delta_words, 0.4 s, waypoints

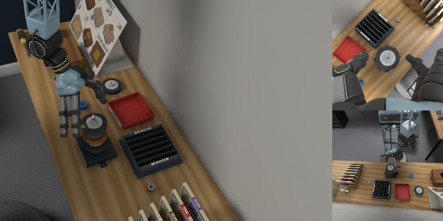R -165 923 821, 49 85 -21, -41 1 -91, 103, tips 0 -65 176, 30 124 157, 0 62 179, -30 123 159. Camera 1944, 7 74 67, 100 -9 0

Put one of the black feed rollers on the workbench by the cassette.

R down 48 near 1 tipnear 1 open 1t500500500i500500500m500500500r500503498
